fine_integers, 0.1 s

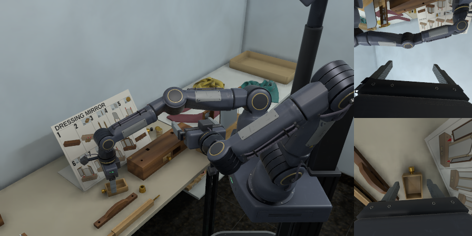R 657 -6 44, 0 0 -100, 41 -91 0, 74. L 340 133 427, 31 -94 -16, 95 30 7, 110. Base. Camera 398 975 983, -1 -84 -54, -100 1 0
65699,-582,4408,30681,6599,-18,7420,33981,13285,42728,11105,14282,-8625,11000,0,0,0

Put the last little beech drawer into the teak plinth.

65811,-611,1810,30678,6592,14,7420,33989,13305,42733,11114,14276,-8614,11000,3,2,-1
